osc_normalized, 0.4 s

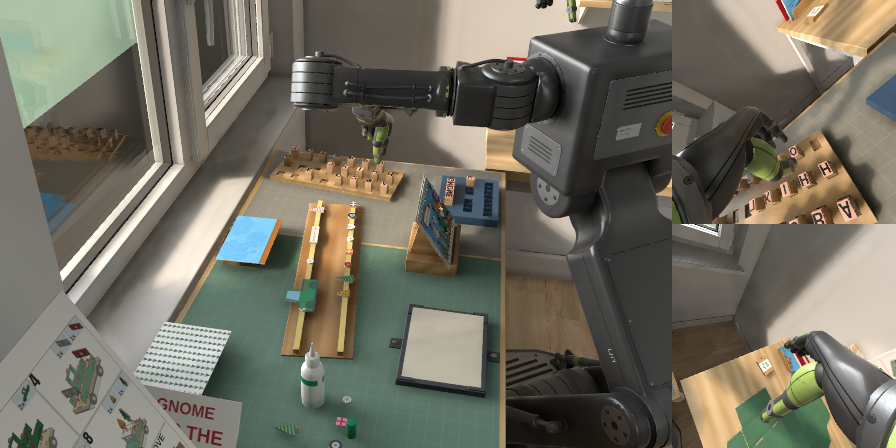R 448 -203 364, 0 0 -100, 100 0 0, 96, tips 15 -12 123, 21 106 124, 4 106 125, -13 107 122, -28 104 102. L 476 223 57, 0 0 -100, -74 67 0, 15, tips 15 -25 124, 15 -68 125, 6 -43 74, -10 -41 66, -22 -39 60. Base. Camera -885 923 853, 77 -33 -55, -39 -92 1

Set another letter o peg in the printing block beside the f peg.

[0.000, 0.000, 0.000, 0.000, 0.000, 0.000, -1.00, 0.000, 0.000, 0.000, 0.000, 0.000, 0.000, 0.000, 0.000, 0.000, 0.000, 0.000, 0.000, 0.000, 0.000, 0.000, -0.003, -0.003, -0.019, 0.000, 0.000, 0.000, 0.69, 0.000, 0.000, 0.000, 0.000, 0.000, 0.000, 0.000, 0.000, 0.000, 0.000, 0.000, 0.000, 0.000, 0.000, 0.000, 0.000, 0.000, 0.000]
